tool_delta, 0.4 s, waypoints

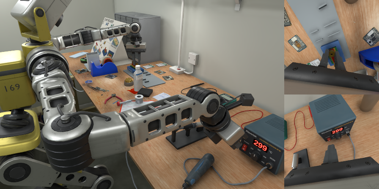R 257 391 454, 60 77 21, 33 0 -94, 0. L -39 398 1190, 1 100 0, -99 1 13, 19. Base. Camera 460, -1 46 89, 100 2 0

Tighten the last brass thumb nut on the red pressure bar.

R500500500 L500500505500500524490 B500500500
